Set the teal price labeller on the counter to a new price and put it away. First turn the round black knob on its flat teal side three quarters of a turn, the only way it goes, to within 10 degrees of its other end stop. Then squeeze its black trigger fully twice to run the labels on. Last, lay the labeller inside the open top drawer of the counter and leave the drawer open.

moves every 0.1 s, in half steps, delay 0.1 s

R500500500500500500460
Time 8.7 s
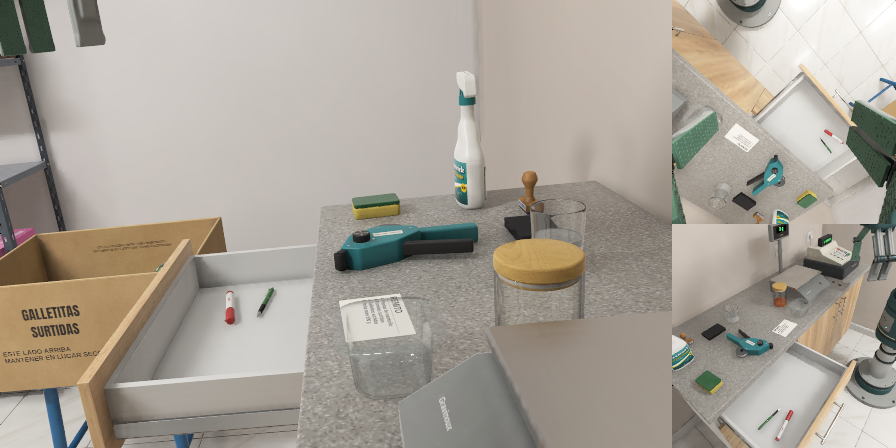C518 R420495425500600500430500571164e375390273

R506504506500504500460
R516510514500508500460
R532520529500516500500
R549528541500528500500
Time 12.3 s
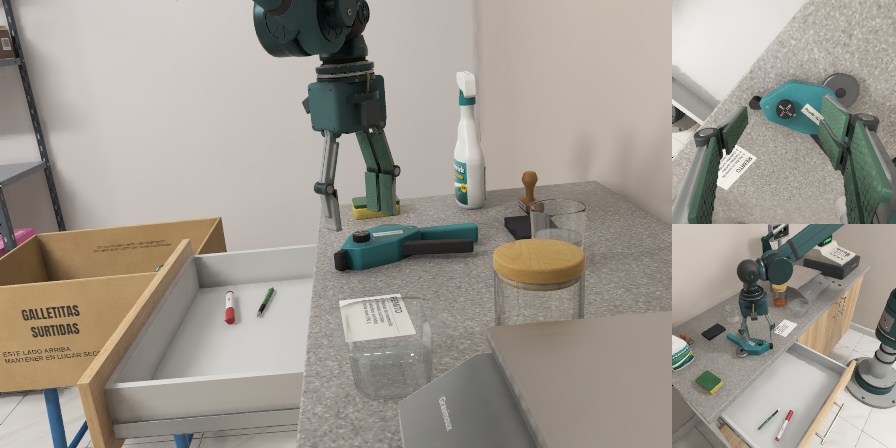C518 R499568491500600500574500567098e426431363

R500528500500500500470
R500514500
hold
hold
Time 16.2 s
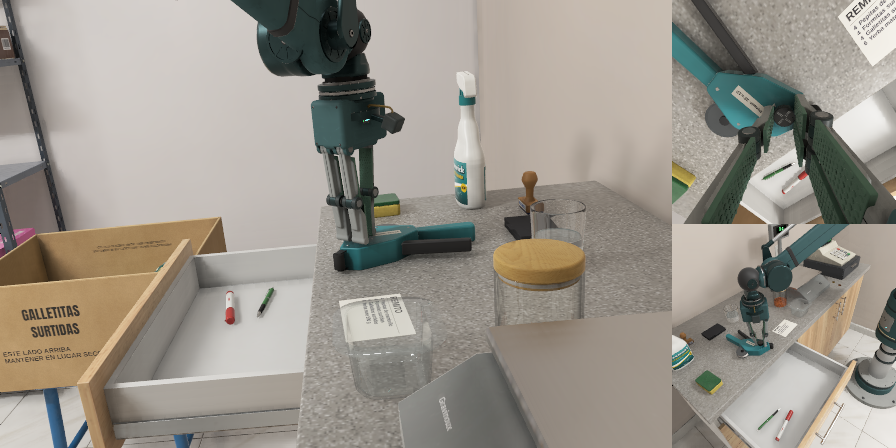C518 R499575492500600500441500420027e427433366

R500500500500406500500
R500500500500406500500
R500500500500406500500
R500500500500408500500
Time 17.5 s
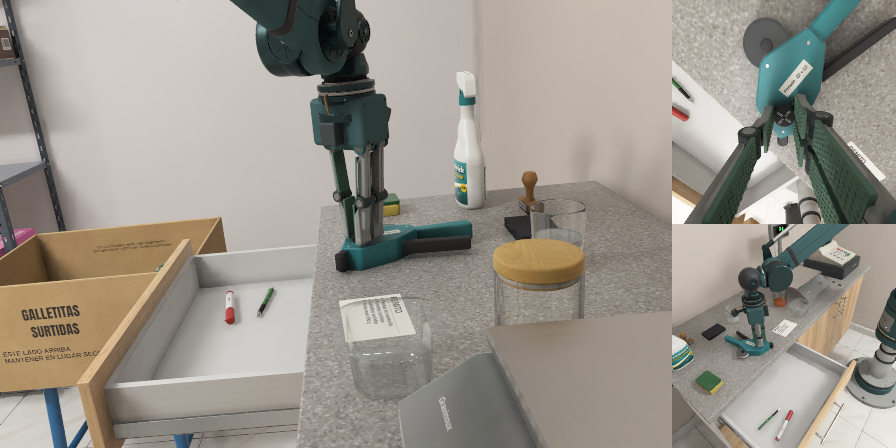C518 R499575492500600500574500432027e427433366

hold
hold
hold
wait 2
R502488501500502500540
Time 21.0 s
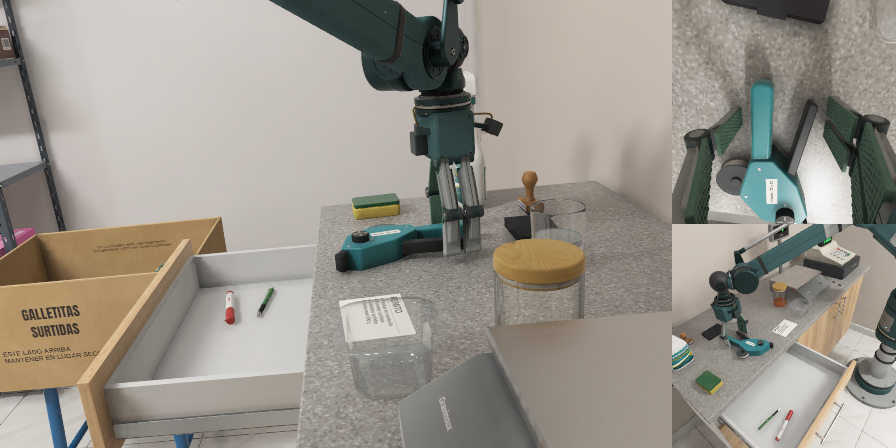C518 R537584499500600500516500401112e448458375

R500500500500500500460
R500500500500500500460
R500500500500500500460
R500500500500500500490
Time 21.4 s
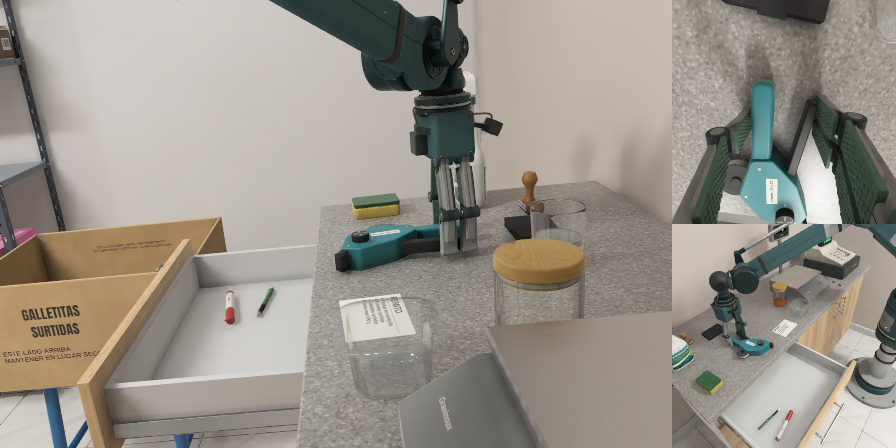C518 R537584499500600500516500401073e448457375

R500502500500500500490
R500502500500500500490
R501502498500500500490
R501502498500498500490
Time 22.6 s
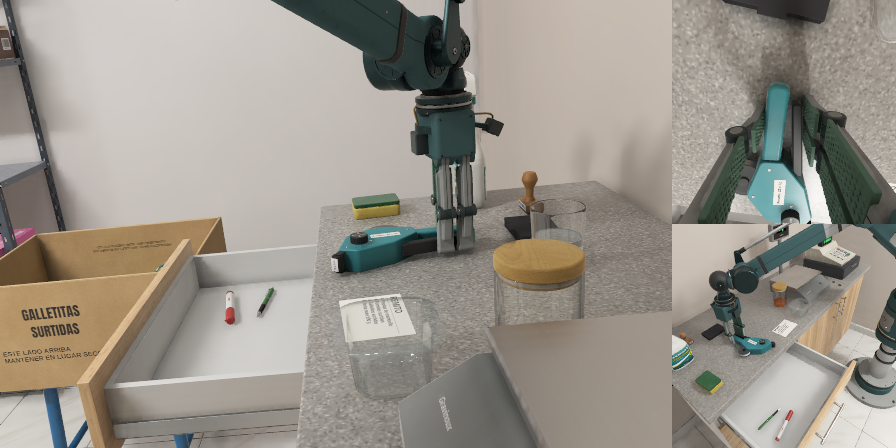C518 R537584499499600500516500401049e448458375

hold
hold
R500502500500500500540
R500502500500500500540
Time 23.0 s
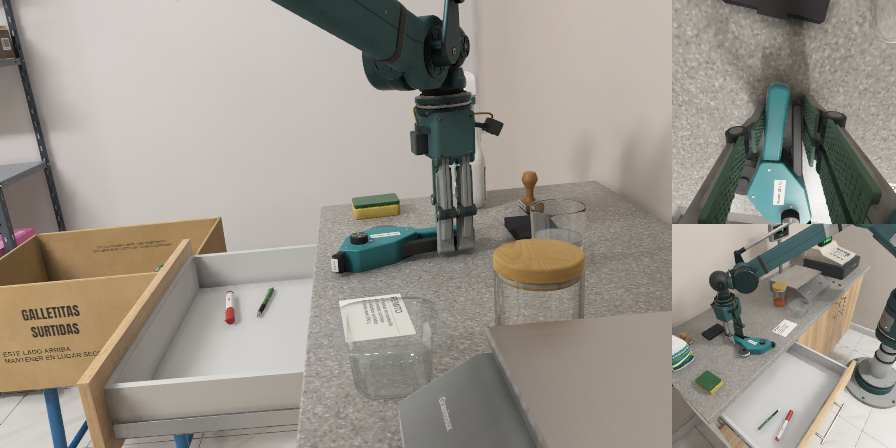C518 R537584499500600500516500401049e448457375

R500502500500500500540
R500502500500500500540
R500502500500500500540
R500502500500500500540
R500502500500500500540
R500502500500500500534
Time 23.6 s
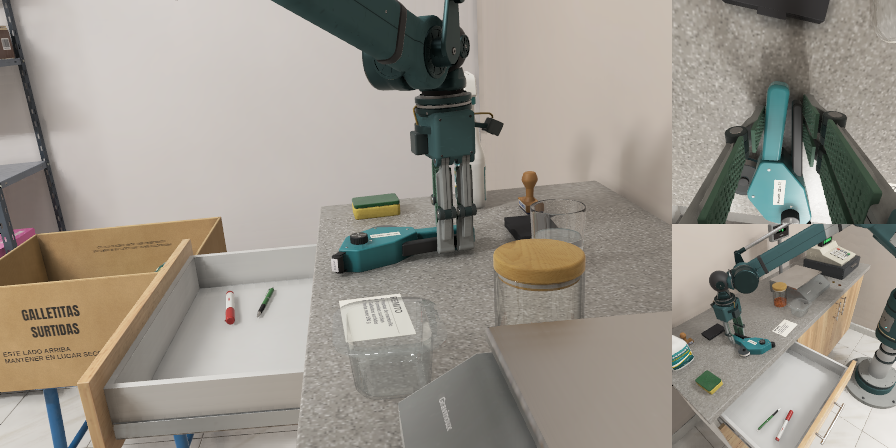C518 R537584499500600500516500401057e448457375

hold
hold
hold
hold
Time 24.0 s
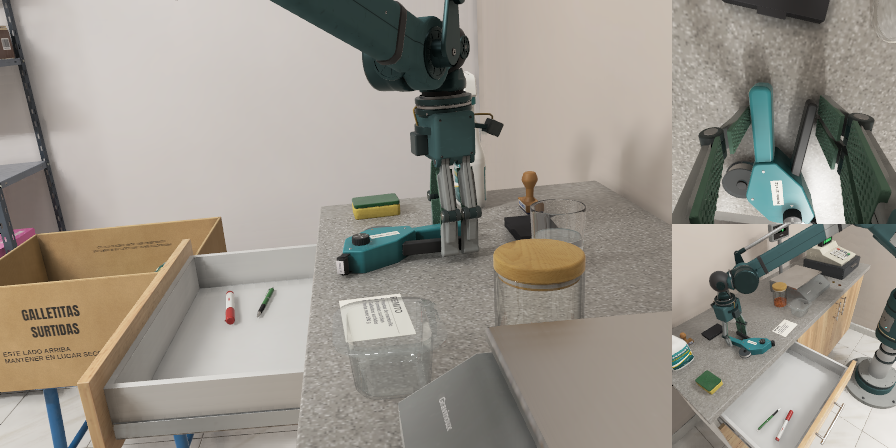C518 R537584499500600500516500401091e448457375

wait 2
R500500500500500500460
R500500500500500500460
R500500500500500500460
hold
R500500500500500500460
R500500500500500500490
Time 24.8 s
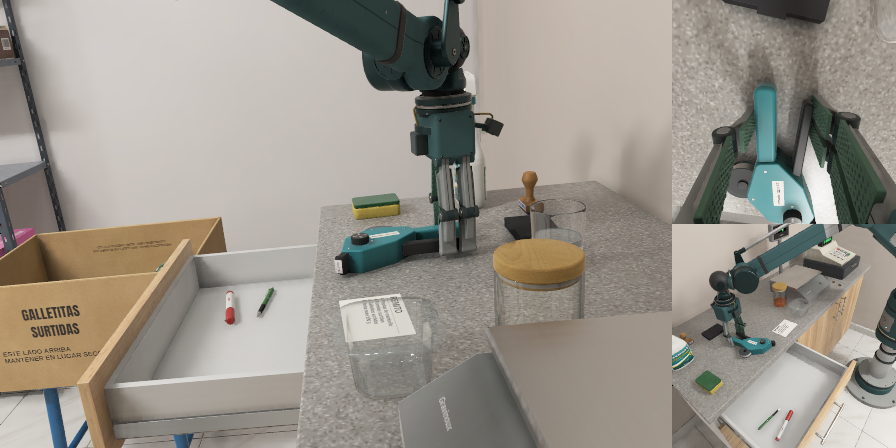C518 R537584499500600500516500401062e448457375

R500502500500500500490
R500502500498500499490
R502502501498500499490
R500502500500500500490
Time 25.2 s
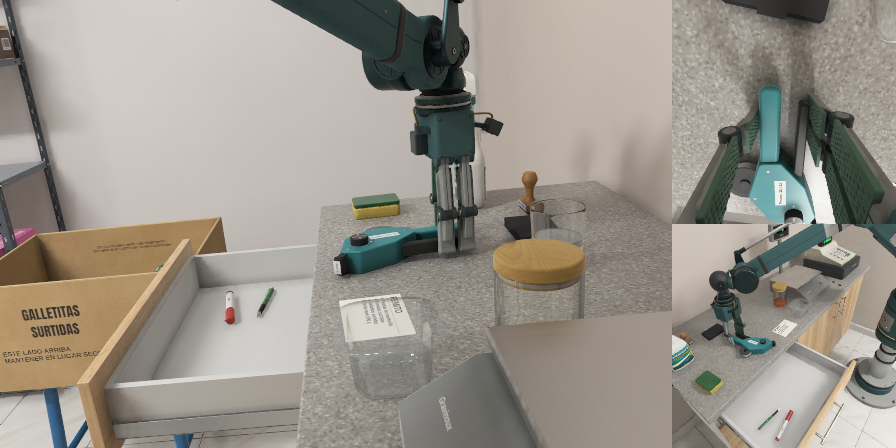C518 R537584499500600500515500401056e448457375

R501502498500500500490
R500502500500500500490
R500502500500498500490
R500502500500498500490
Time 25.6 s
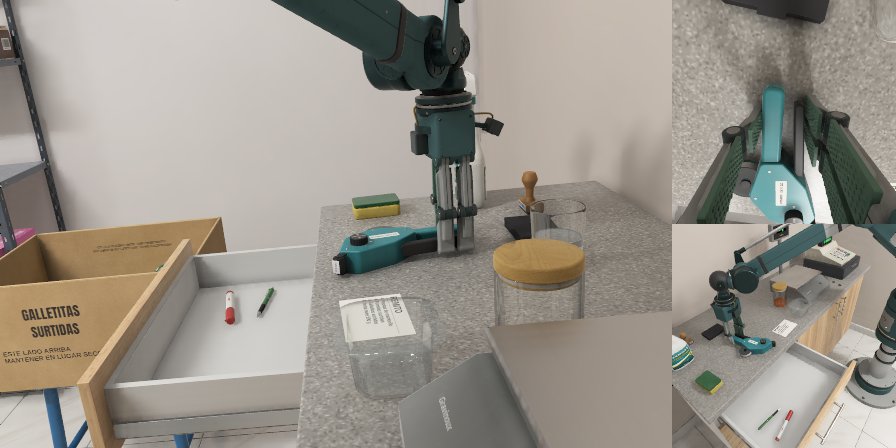C518 R537584499500600500515500401051e448457375

R500502500500500500490
R500502500500500500490
R500502500498500499490
hold
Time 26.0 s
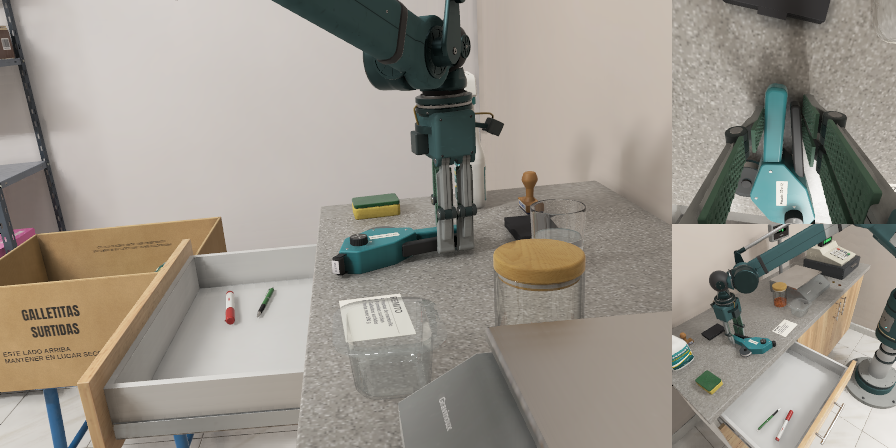C518 R537584499500600500516500401050e448457375

R500502500500500500500
hold
hold
R500502500500500500540
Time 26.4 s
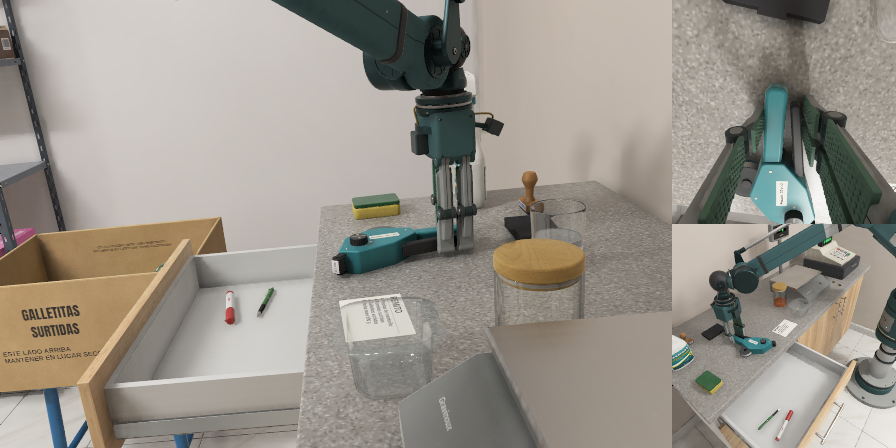C518 R537584499500600500516500401049e448457375

R500502500500500500540
R500502500498500499540
R500502500498500499540
R500502500500500500540
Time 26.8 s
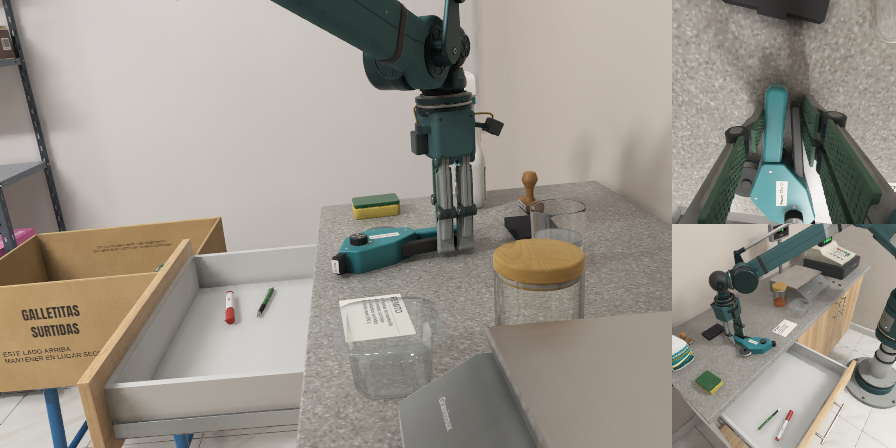C518 R537584499500600500516500401054e448458375

R500500500500500500534
hold
hold
hold
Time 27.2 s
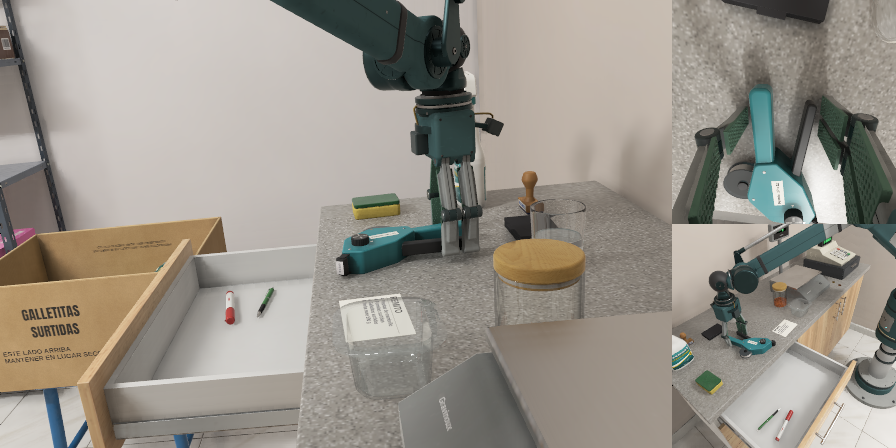C518 R537584499500600500516500401097e448458375

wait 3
R500488500500500500515
R500470500
R496444501500494500500
R485430499500488500500
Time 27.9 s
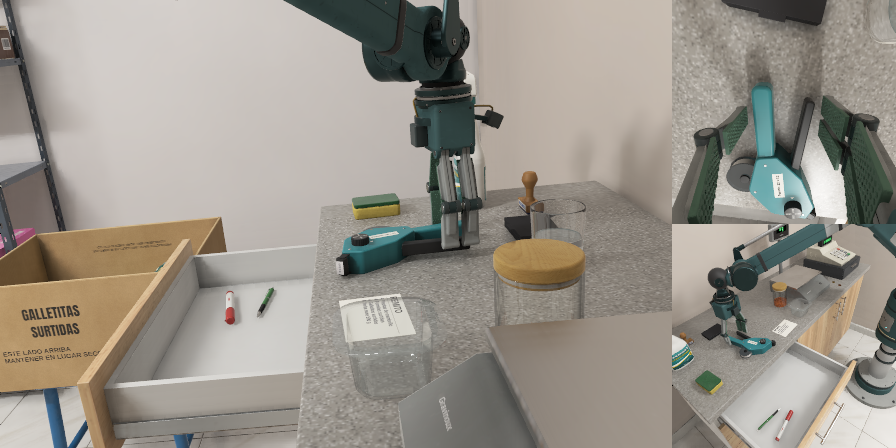C518 R537581499500600500516500401099e448457375

R450444491501482498500
R418470486503476499500
R400488483500472500500
R398498483497470501500
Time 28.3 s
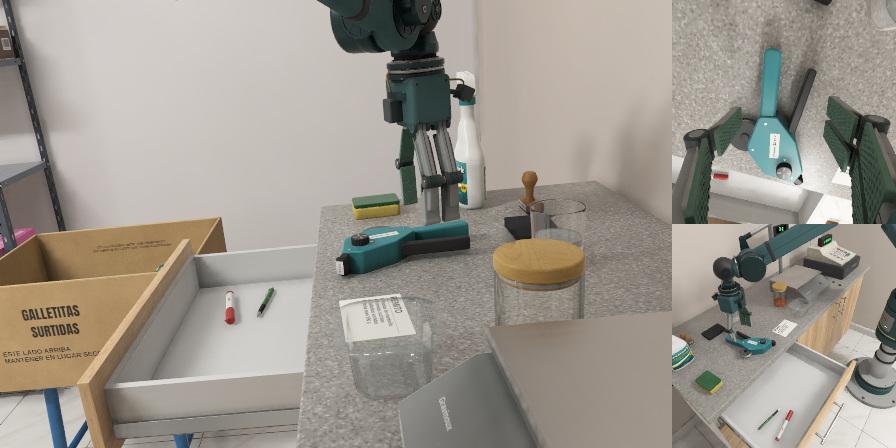C518 R527569497500600501529501404112e440445370

R402504484497472501500
R416508487499476502500
R446516491499484504500
R472522496497492503500
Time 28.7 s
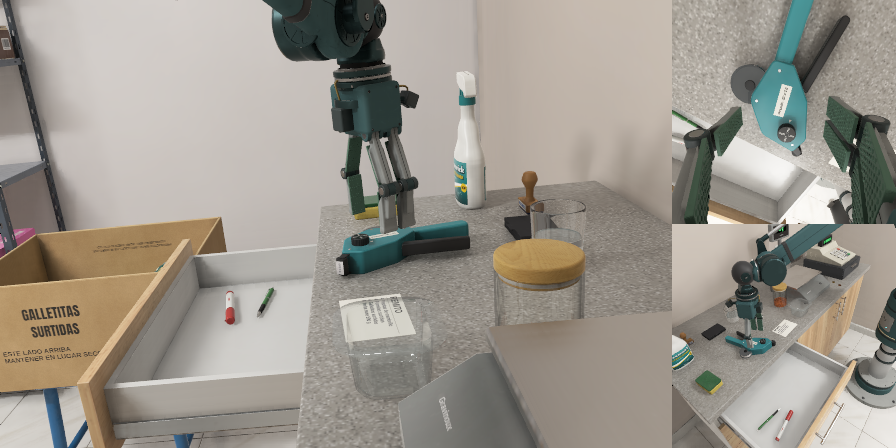C518 R505570493501600501549501413112e429434365

R492518499497496503500
hold
R502500501
hold
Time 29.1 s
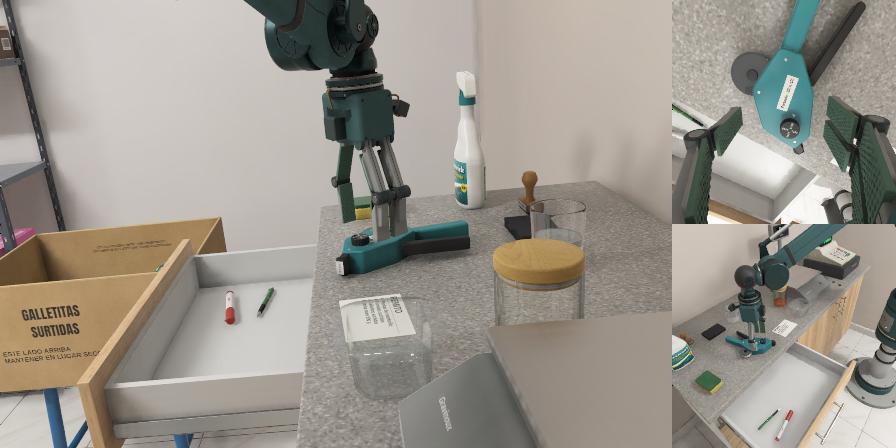C518 R503573493500600500552500414112e429434366

R500502500
R499512497
R499524497
R500536500
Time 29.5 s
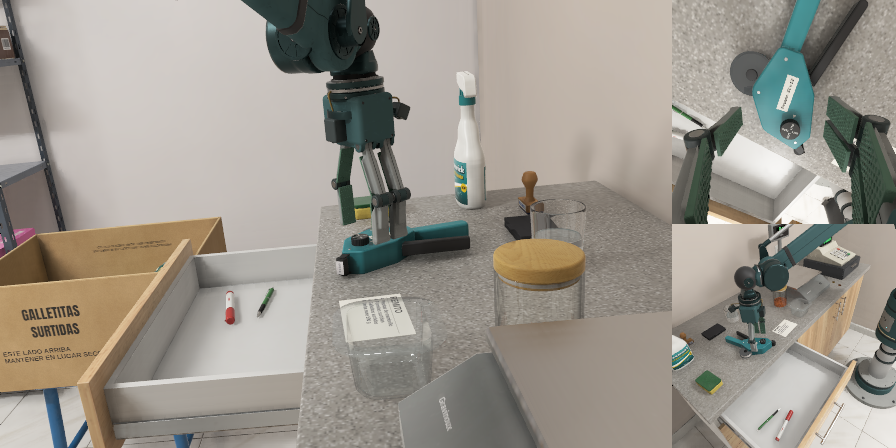C518 R503575493500600500552500414112e429435367

R500540500
R500536500
R500528500
R500516500
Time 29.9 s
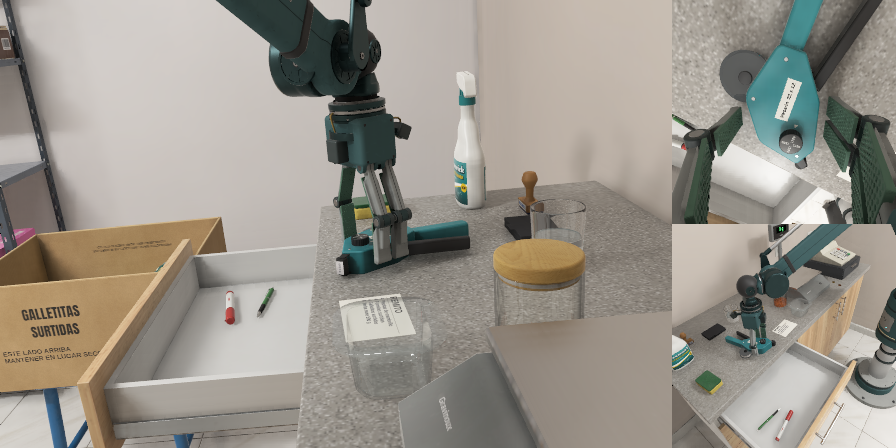C518 R503582493500600500552500414112e430438369

R500504500
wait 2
R500500500500500500460
R500500500500500500460
R500500500500500500460
hold
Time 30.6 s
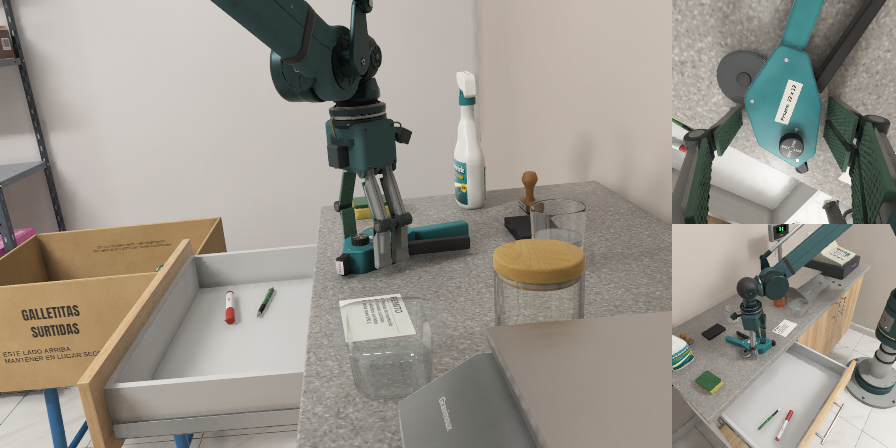C518 R503584493500600500552500414112e431439370

hold
R500500500500500500460
R500500500500500500460
R500500500500500500490
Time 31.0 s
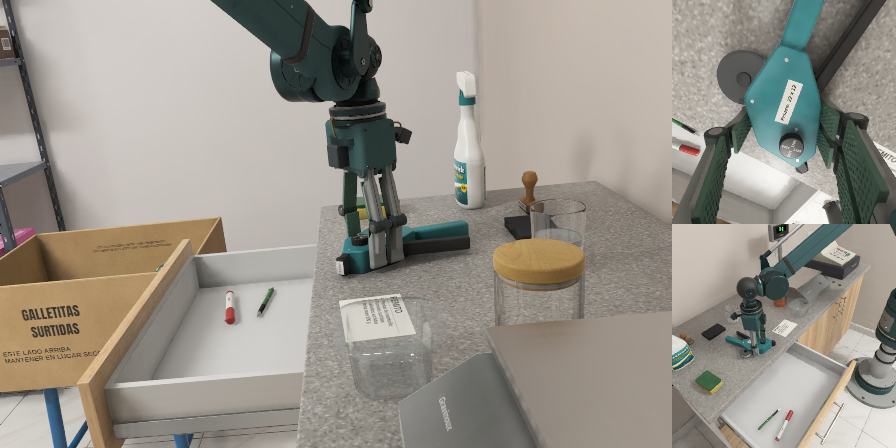C518 R503584493500600500552500414083e431439370

R500500500500500500490
R500500500500500500490
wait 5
R500486500
R498468499
R491442501
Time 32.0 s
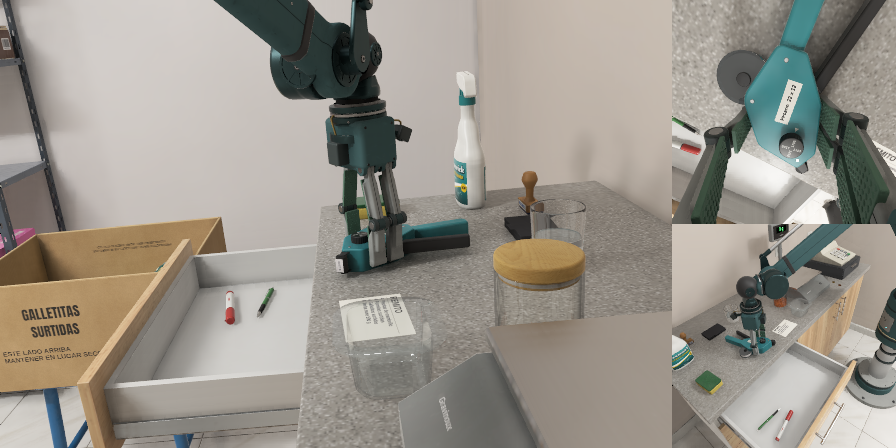C518 R503582493500600500552500414083e431438369

R478424503
R451428501501506498500
R427446503501516498500
R413470505500540500500
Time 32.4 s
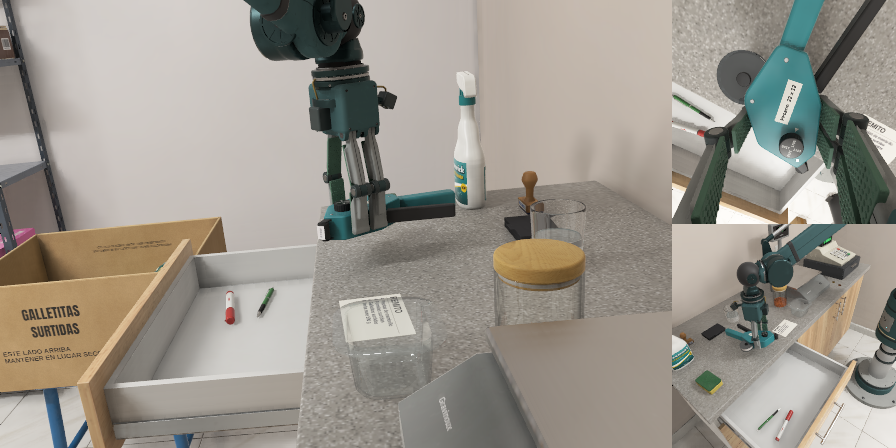C518 R495568493500600500548500412083e426432365

R411488504499562502500
R409498506499570502500
R407500505499572502500
R409498506499574502500
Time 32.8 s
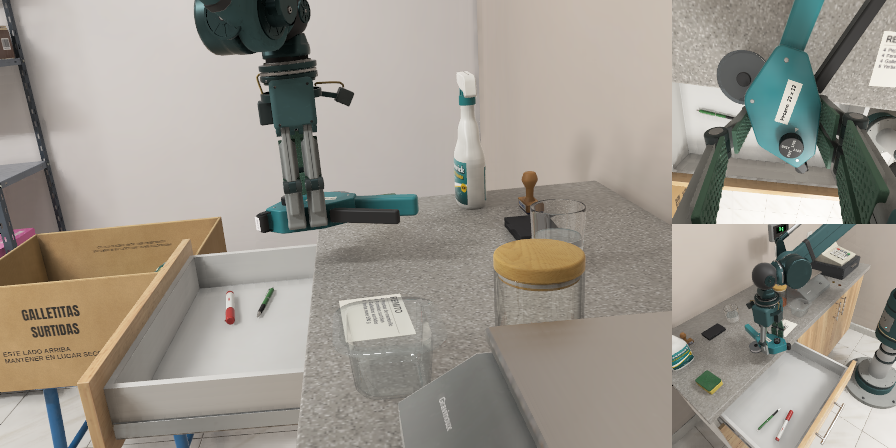C518 R475565494501600500503500400083e416425362

R409498506499572502500
R409502506499572502500
R411510506500570500500
R420532505499564502500
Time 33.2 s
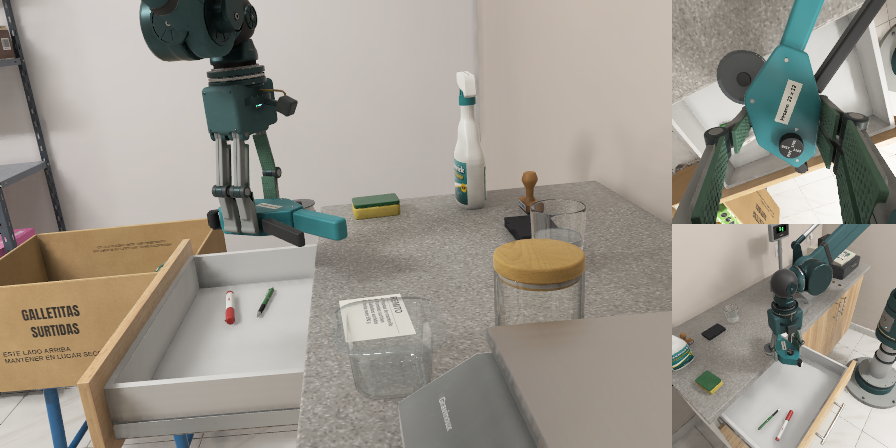C518 R457565496501600500455500411083e407422361

R433554504499554502500
R459578502499532502500
R480594501
R496602501
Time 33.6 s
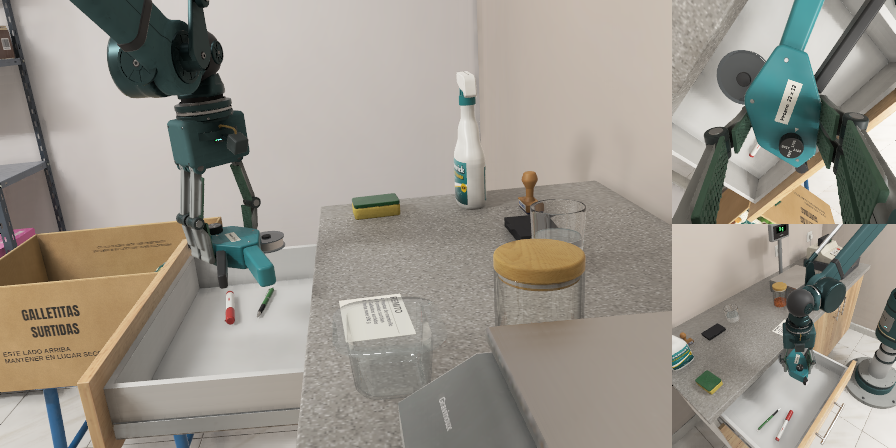C518 R443580496501600501423501436083e402423364

R498600499
R500600500
R500598500
R500586500
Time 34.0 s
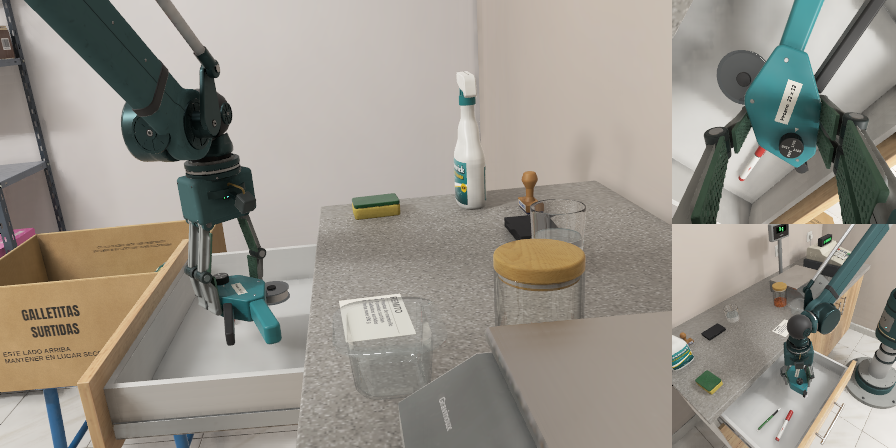C518 R442603497500600501424501435083e405433374

R500570500
R500550500
R500532500
R500514500
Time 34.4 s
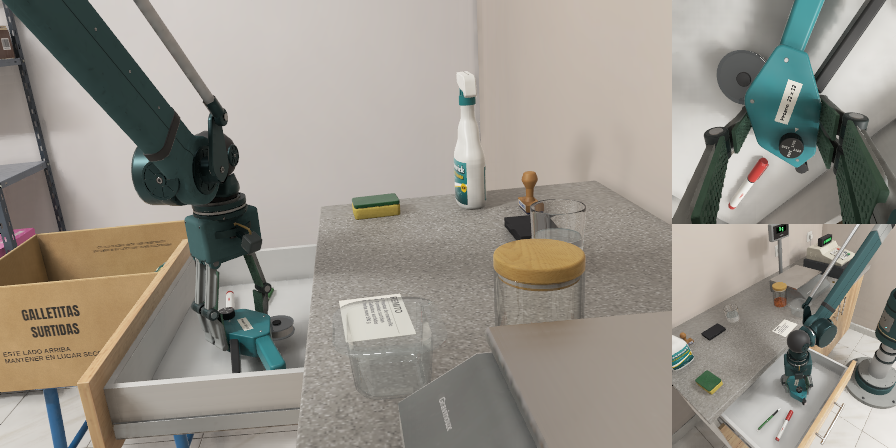C518 R442617497500600500424500435083e408441382

hold
hold
hold
hold
R500502500
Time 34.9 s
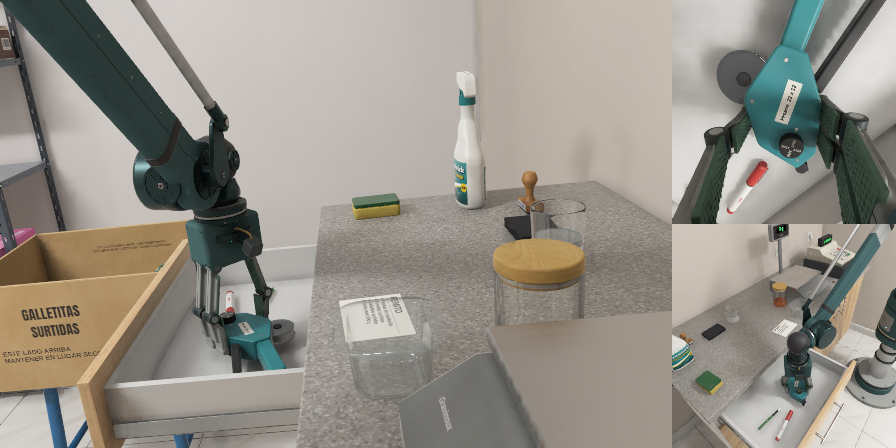C518 R442619497500600500424500435083e408443383

R500506500
R500508500
R500508500
R500508500
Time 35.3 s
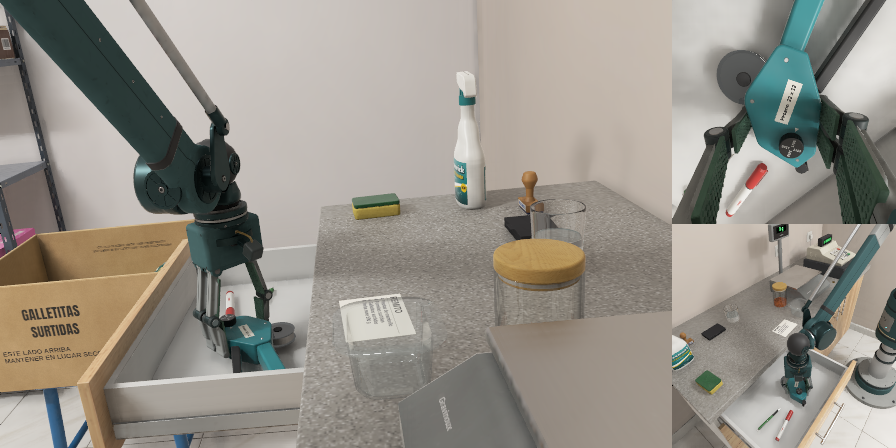C518 R442620497500600500424500435083e408444384

R500508500
R500498500
hold
hold
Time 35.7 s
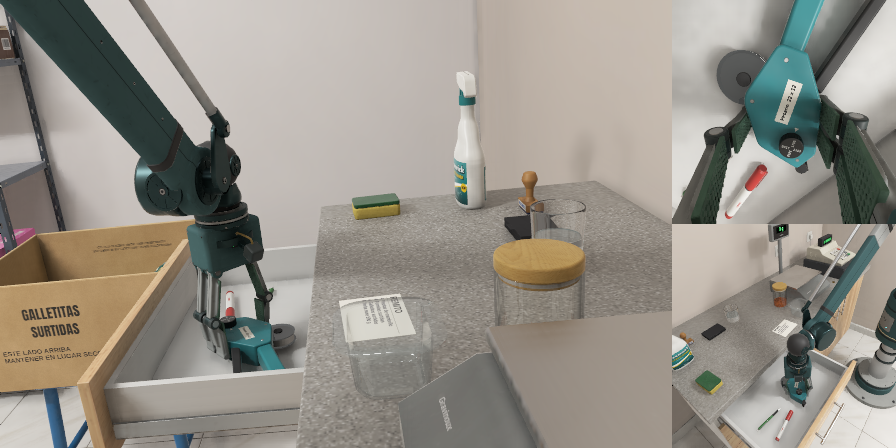C518 R442621497500600500424500435083e408444384

hold
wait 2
R500498500498500499520
hold
R500488500500500500500
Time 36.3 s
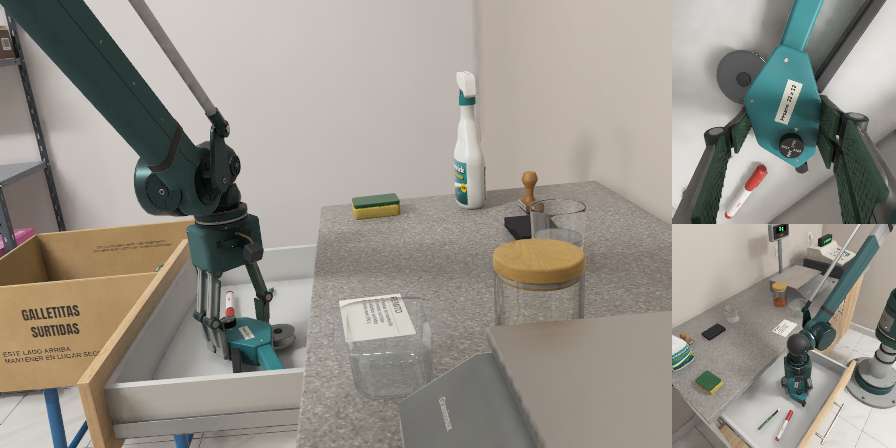C518 R442621497500600500424500435083e408444384

R500474500
R500450500
R500432500
R500414500
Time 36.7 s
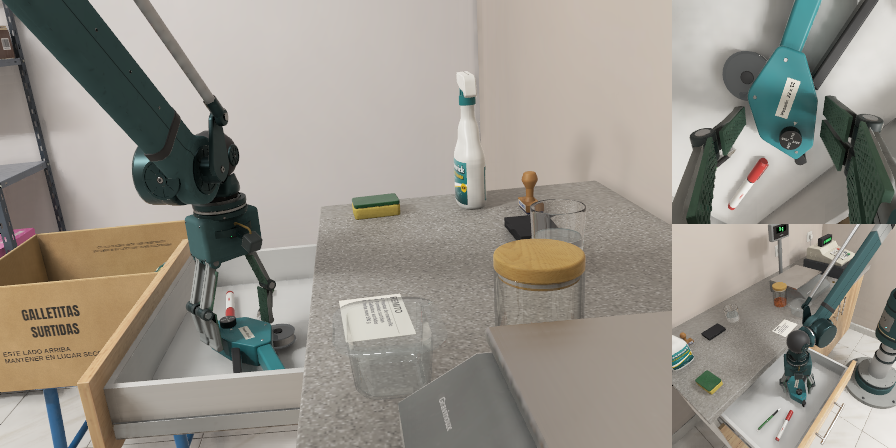C518 R442615497500600500424500435104e407441382

R500408500
R500404500
R500404500
R500406500
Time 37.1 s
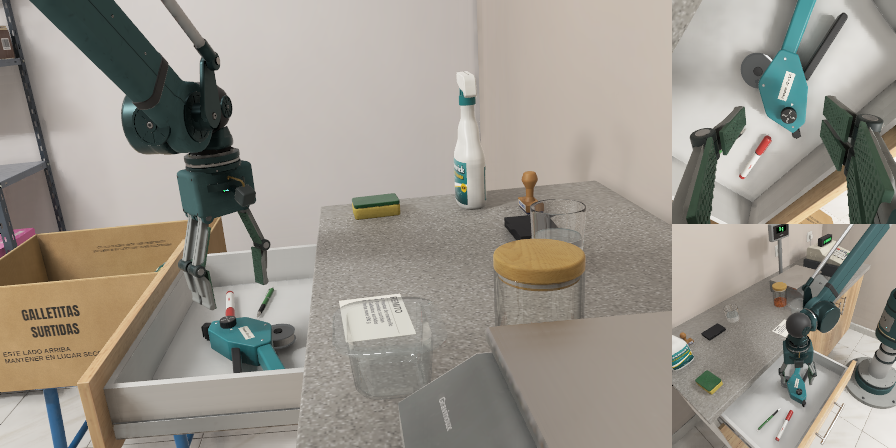C518 R442597497500600500424500435104e405431373

R500408500
R500414500
R500424500
R500444500
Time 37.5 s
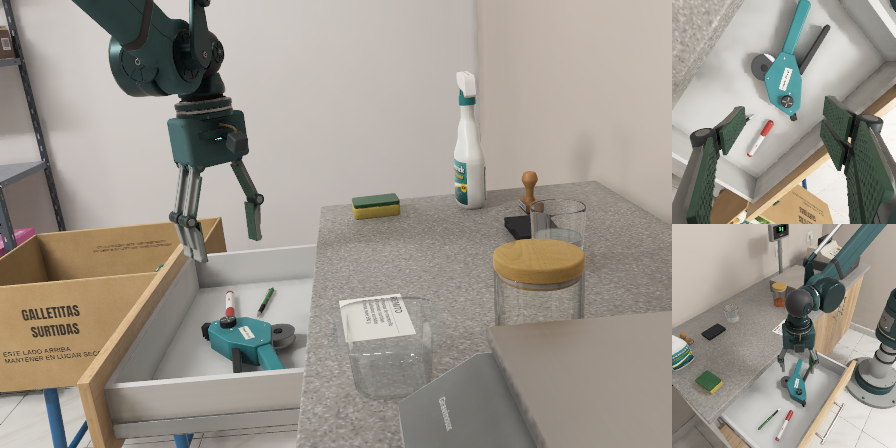C518 R442574497500600499424500435104e402423364

R500466500
R501484503
hold
R500502500
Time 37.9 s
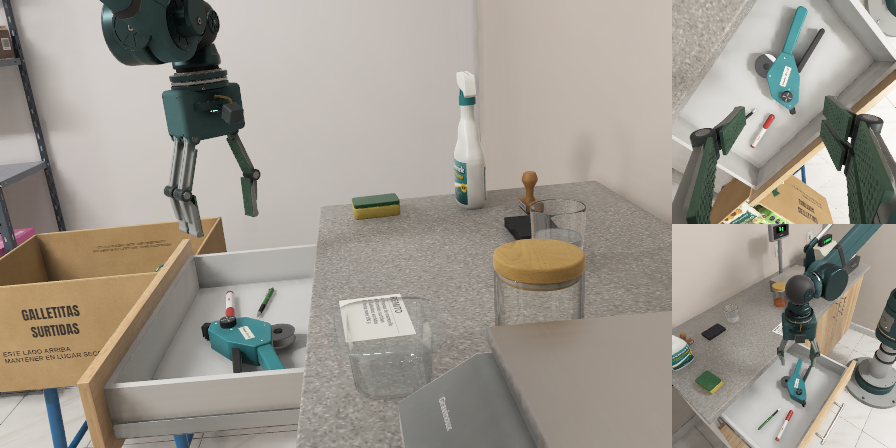C518 R442565497500600500424500435104e401420360

hold
hold
hold
hold
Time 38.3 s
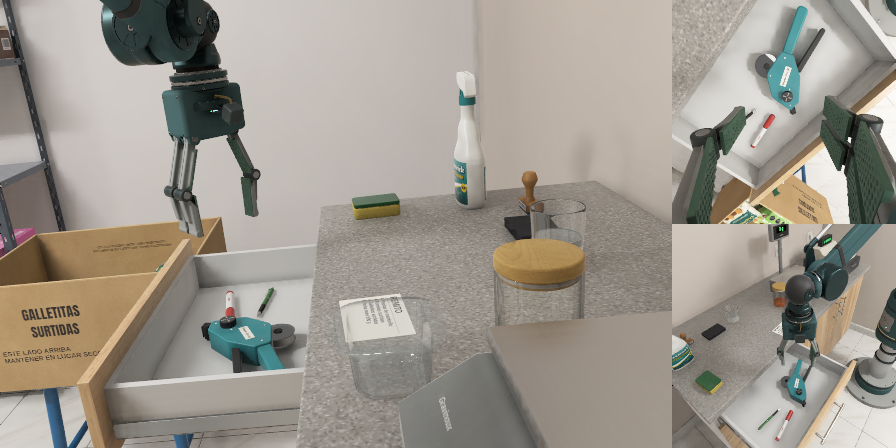C518 R442566497500600500424500435104e401420360

hold
hold
hold
hold
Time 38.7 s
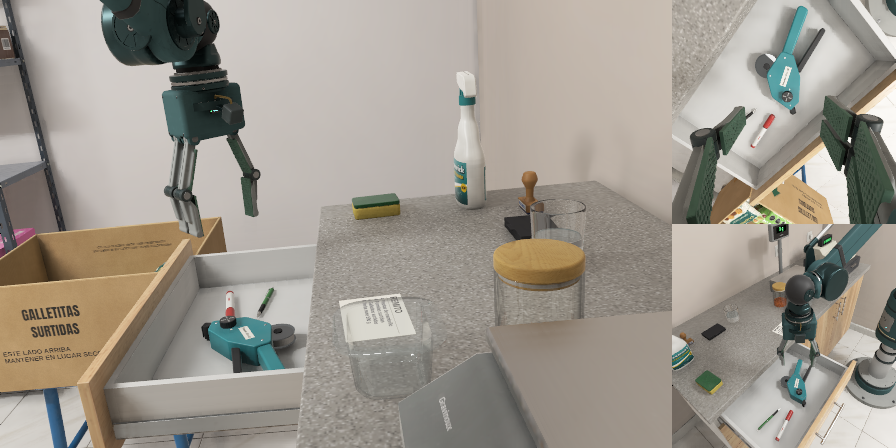C518 R442566497500600500424500435104e401420360

hold
hold
hold
hold
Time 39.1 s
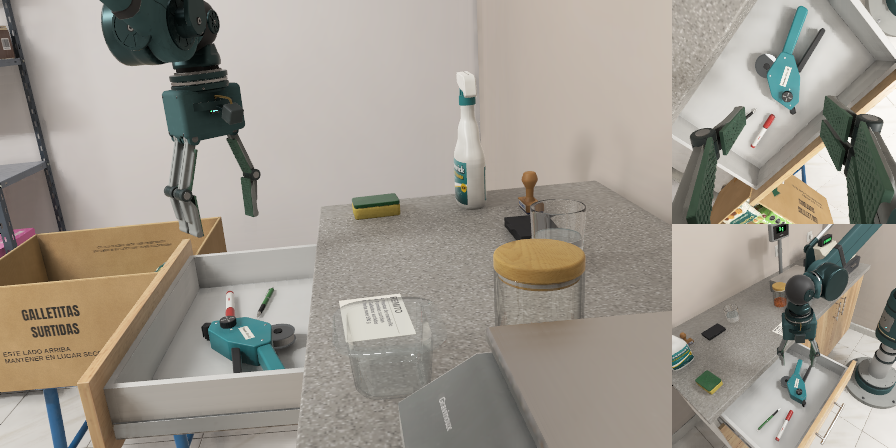C518 R442566497500600500424500435104e401420360

done
